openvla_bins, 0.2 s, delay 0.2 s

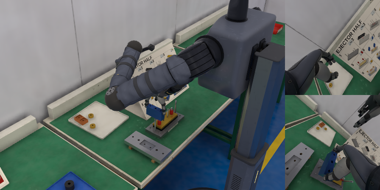R 65 66 1588, -1 82 57, -78 -36 51, 86, tips 15 -2 125, 24 99 125, 6 99 125, -10 42 56, -22 41 51. L -76 -102 1639, -1 82 57, 48 50 -72, 31, tips 15 -24 125, 24 -70 125, 6 -70 125, -10 -40 66, -21 -39 60. Base. Camera 1115, 0 -82 -57

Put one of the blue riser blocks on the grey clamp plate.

128 131 130 128 128 128 189 128 128 128 128 128 128 128 128 128 128 128 128 128 128 128 128 128 128 128 128 128 82 128 128 128 128 128 128 128 128 128 128 128 128 128 128 128 128 128 128
